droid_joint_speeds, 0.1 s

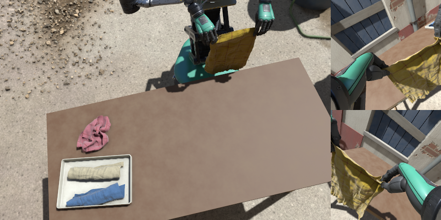R joints 96 71 -69 140 59 -64 66, 458 -117 1089, 30 24 -92, 92 19 35, 0, tips 17 40 125, 25 52 126, 9 50 127, -13 47 122, -27 49 109. L joints 78 60 -52 141 50 -81 70, 452 101 1083, 31 -22 -93, -94 10 -33, 0, tips 16 -47 125, 24 -55 127, 4 -50 126, -13 -47 122, -28 -48 110. Torso joints 228. Base. Camera 1280 -412 2154, -42 0 -91, 16 98 -7

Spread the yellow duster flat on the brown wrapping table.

[0.00, 0.00, 0.00, 0.00, 0.00, 0.00, 0.00, 1.00, 0.000, 0.000, 0.000, 0.000, 0.000, 0.000, 0.000, 0.000, 0.000, 0.000, 0.000, 0.000, 0.000, 0.000, 0.000, 0.00, 0.00, 0.00, 0.00, 0.00, 0.00, 0.00, 1.00, 0.000, 0.000, 0.000, 0.000, 0.000, 0.000, 0.000, 0.000, 0.000, 0.000, 0.000, 0.000, 0.000, 0.000, 0.000, 0.000, 0.000, 0.000, 0.00]
